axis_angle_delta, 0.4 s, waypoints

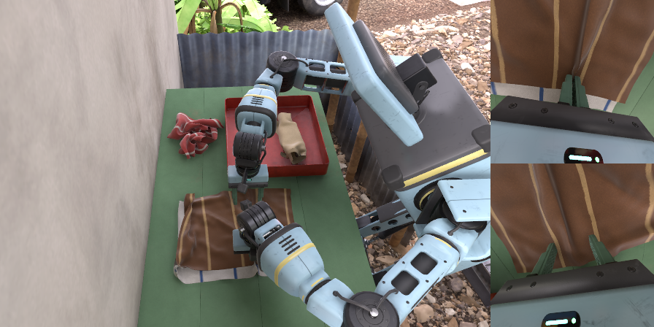R 532 -2 18, 1 8 -100, 100 -1 1, 62. L 525 186 16, 0 -14 -99, -100 0 0, 3. Base. Camera 583 736 974, -4 -68 -73, -100 6 0

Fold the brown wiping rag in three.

right position: 0.2 0.1 -0.1; rotation: -1.00 0.00 -0.01 1.1; gripper: 6.9
left position: 0.0 0.0 -0.2; rotation: -0.02 0.85 -0.52 0.1; gripper: 0.0
base: 0.0 0.0 0.0
